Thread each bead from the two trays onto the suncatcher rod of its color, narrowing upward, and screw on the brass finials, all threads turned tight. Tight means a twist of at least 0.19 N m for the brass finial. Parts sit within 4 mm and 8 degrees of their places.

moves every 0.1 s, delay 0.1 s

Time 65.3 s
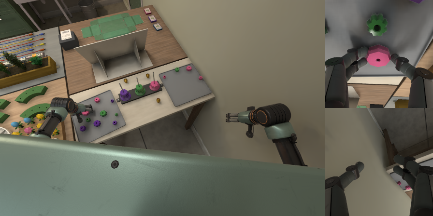C564 R591661311504595530401500512057t500462646i512536647m488536646e600613215 L376697340489595528407500462043t500531646i512471647m488470647e389611250

Lt500488497i500509498m500509498
Lt500488497i500510497m500510498
L500497499
L500492499
L501486499i500509498
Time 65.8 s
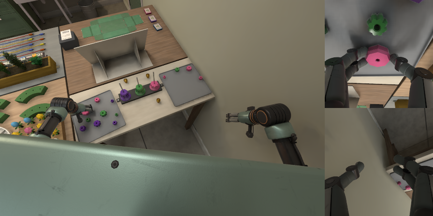C564 R591661311504595530401500512057t500462646i512536647m488536646e600613215 L376696340489595528407500462041t500530645i512472647m488471646e389611250

L506476502500501500500
L512467504500503500500
L523459510500505500500
L533456514500507500500
L541457518500508500500
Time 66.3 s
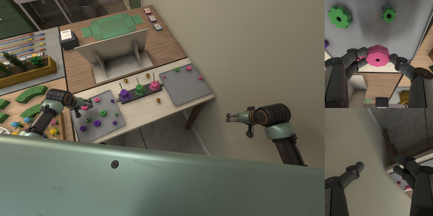C564 R591661311504595530401500512057t500462646i512536647m488536646e601613215 L383681344490595529406500467041t500530645i512472647m488471646e384607249

L545461520500508500500
L547466521500508500500
L548469521500509500500
L550471522500509500500
L552473523500509500500
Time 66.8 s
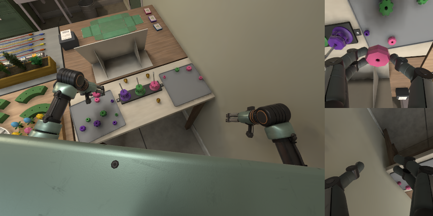C564 R591661311504595530401500512057t500462646i512536647m488536646e600613215 L408662354494595530402500482041t500530645i512472647m488471646e395614258

L552477523500510500500
L554478523500510500500
L553481523500509500500
L553483523500509499500
L555485524501510499500
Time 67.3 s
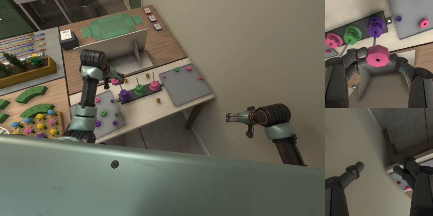C564 R591661311504595530401500512057t500462646i512536647m488536646e600612215 L436651367500595530400500500041t500530645i512472647m488471646e423621273

L555488524501510500500
L555492524500510500500
L555495525500510500500
L554500524501510500500
L549505522501509500500
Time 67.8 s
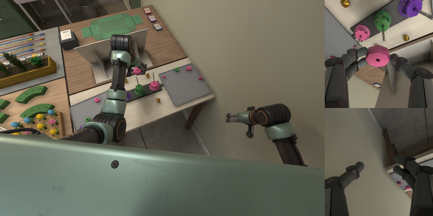C564 R591661311504595530401500512057t500462646i512536647m488536646e600612215 L466646380505595530402500518041t500529645i512472647m488471646e450615287

L540511517500507500500
L529513513500506499500
L519513508501504499500
L509509504
L504505500
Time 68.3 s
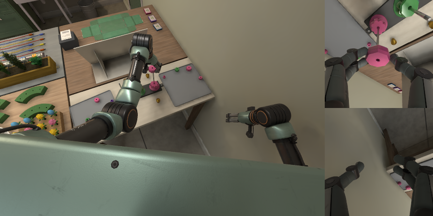C564 R591661311504595530401500512057t500462646i512536647m488536646e600612214 L484653388509595529404500529041t500529645i512472647m488471646e461607293

hold
hold
hold
L498499500500501500500
hold
L497500499
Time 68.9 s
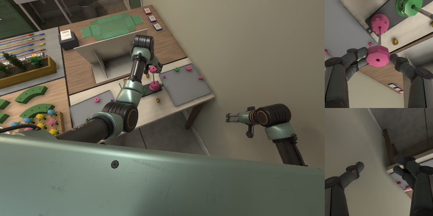C564 R591661311504595530401500512057t500462646i512536647m488536646e600612215 L485654388509595529404500529041t500529645i512472647m488471646e462607294

L496502497
L497504497
L498505498
L499507499
L499507499
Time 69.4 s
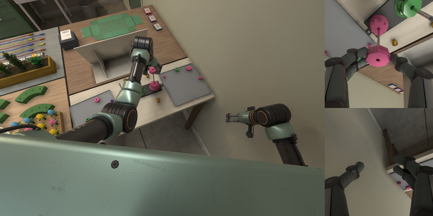C564 R591661311504595530401500512057t500462646i512536647m488536646e600612215 L484656388509595529405500530041t500529645i512472647m488471646e461608293

hold
L499500499
hold
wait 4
L498498499
hold
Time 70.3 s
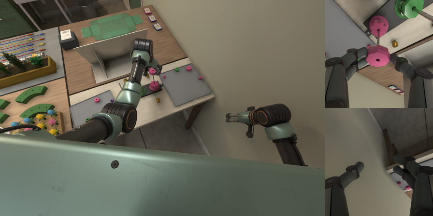C564 R591661311504595530401500512057t500462646i512536647m488536646e600612215 L484658388509595529405500530041t500529645i512472647m488471646e461608293

hold
hold
L499508499
L499518499
L499525499
L498529499
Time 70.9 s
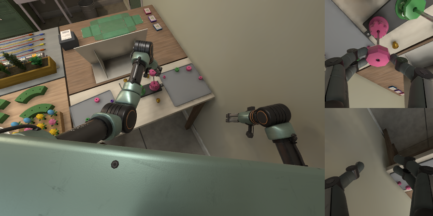C564 R591661311504595530401500512057t500462646i512536647m488536646e600612215 L483661388509595529405500530041t500529645i512472647m488471646e460608293

L498531499
L499532499
L499530499
L498527499
L498520499
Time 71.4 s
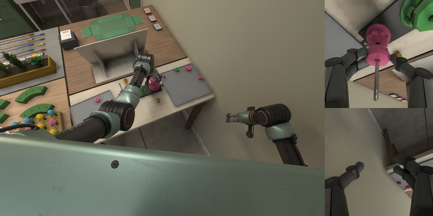C564 R591661311504595530401500512057t500462646i512536647m488536646e600612215 L483678388509595529405500530041t500529645i512472647m488471646e458607295

L499511499
L499505498
hold
hold
hold
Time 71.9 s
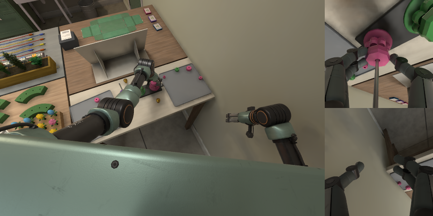C564 R591661311504595530401500512057t500462646i512536647m488536646e600612215 L483685388509595529405500530041t500529645i512472647m488471646e458606297

L499500499t500494499i500505499m500505499
Lt500499500i500500501m500500501
Lt500501500i500498500m500498500
Lt500503500i500497500m500497500
L499499499t500504500i500496500m500496500
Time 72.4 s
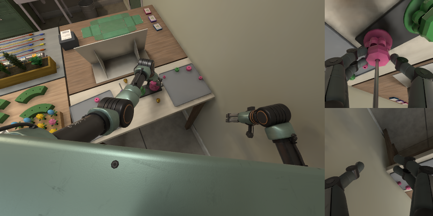C564 R591661311504595530401500512057t500462646i512536647m488536646e600612215 L483685388509595529405500530044t500531646i512470647m488469647e458605297

L499495500t500508500i500492500m500493500
L499488498t500508500i500492500
L499481496t500505500
L498468493499499500500
L495457491
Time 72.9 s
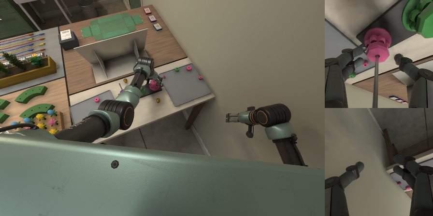C564 R591661311504595530401500512057t500462646i512536647m488536646e600612214 L483681387509595529405500530060t500539646i512462647m488462647e458607295

L488450486499499500500m500499500
L479450481498498501500
L468455476498498501500
L459466472497497501500
L453480470496497501500
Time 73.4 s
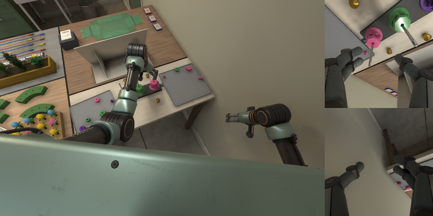C564 R591661311504595530401500512057t500462646i512536647m488536646e600612215 L475656379507596528404500527061t500540646i512461647m488461647e457614286

L448491469496497501500
L446502468496497501500
L447510469496497500500
L449517471496497500500
L450522471497497501500
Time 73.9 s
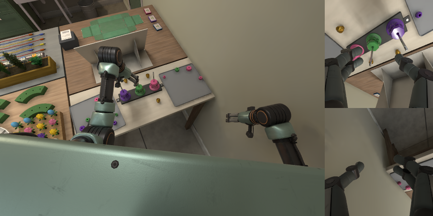C564 R591661311504595530401500512057t500462646i512536647m488536646e600612215 L449653364505597522402500522062t500540646i512461647m488461647e437622276

L452525472497497501500
L453528472496497501500
L455531473497498500500
L457534474497498500500
L460535476497498501500
